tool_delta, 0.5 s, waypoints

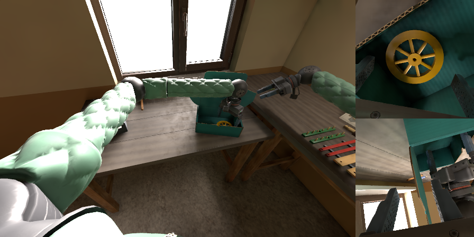R 463 400 634, -81 57 11, -16 -4 -99, 46. L 288 534 565, 0 100 0, -58 0 81, 110. Base. Head 17 42. Camera 602, 0 68 74, 100 1 0

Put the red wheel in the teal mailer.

R499500500500500500500 L576556433500500500500 B500500500 E500500
